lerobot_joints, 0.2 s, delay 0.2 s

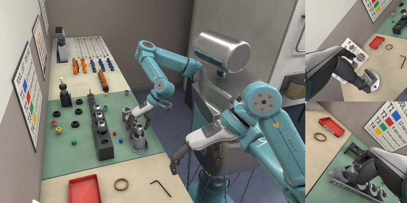R joints 120 18 -102 127 65 -87 111, 430 -22 965, 2 0 -100, 100 2 2, 40, tips 15 20 124, 23 74 125, 6 74 125. L joints 32 90 37 120 101 -109 32, 339 411 1181, 0 0 -100, -100 0 0, 96, tips 15 12 123, 21 -106 124, 4 -106 125. Torso joints 236. Base. Camera 531 778 1604, -16 -84 -52, -99 17 4
{"right_j1.pos": 120.0, "right_j2.pos": 18.0, "right_j3.pos": -101.7, "right_j4.pos": 127.2, "right_j5.pos": 64.7, "right_j6.pos": -86.7, "right_j7.pos": 110.5, "right_grip.pos": 41, "right_thumb_x.pos": 14.9, "right_thumb_y.pos": 19.6, "right_thumb_z.pos": 124.0, "right_index_x.pos": 23.5, "right_index_y.pos": 73.9, "right_index_z.pos": 125.3, "right_middle_x.pos": 6.3, "right_middle_y.pos": 74.5, "right_middle_z.pos": 125.3, "left_j1.pos": 32.4, "left_j2.pos": 89.8, "left_j3.pos": 37.3, "left_j4.pos": 120.4, "left_j5.pos": 101.3, "left_j6.pos": -108.8, "left_j7.pos": 32.2, "left_grip.pos": 100, "left_thumb_x.pos": 15.1, "left_thumb_y.pos": 12.0, "left_thumb_z.pos": 123.1, "left_index_x.pos": 21.2, "left_index_y.pos": -105.7, "left_index_z.pos": 124.2, "left_middle_x.pos": 4.1, "left_middle_y.pos": -106.2, "left_middle_z.pos": 125.3, "t1.pos": 236.3, "forward.pos": 0.0, "left.pos": 0.0, "turn_left.pos": 0.0}

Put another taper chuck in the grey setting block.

{"right_j1.pos": 123.0, "right_j2.pos": 20.9, "right_j3.pos": -97.2, "right_j4.pos": 122.6, "right_j5.pos": 71.2, "right_j6.pos": -86.3, "right_j7.pos": 102.0, "right_grip.pos": 41, "right_thumb_x.pos": 14.9, "right_thumb_y.pos": 19.7, "right_thumb_z.pos": 124.0, "right_index_x.pos": 23.4, "right_index_y.pos": 73.9, "right_index_z.pos": 125.3, "right_middle_x.pos": 6.4, "right_middle_y.pos": 74.0, "right_middle_z.pos": 125.4, "left_j1.pos": 32.4, "left_j2.pos": 89.8, "left_j3.pos": 37.3, "left_j4.pos": 120.4, "left_j5.pos": 101.3, "left_j6.pos": -108.8, "left_j7.pos": 32.2, "left_grip.pos": 100, "left_thumb_x.pos": 15.1, "left_thumb_y.pos": 12.0, "left_thumb_z.pos": 123.1, "left_index_x.pos": 21.2, "left_index_y.pos": -105.7, "left_index_z.pos": 124.2, "left_middle_x.pos": 4.1, "left_middle_y.pos": -106.2, "left_middle_z.pos": 125.3, "t1.pos": 236.3, "forward.pos": 0.0, "left.pos": -0.2, "turn_left.pos": 0.0}
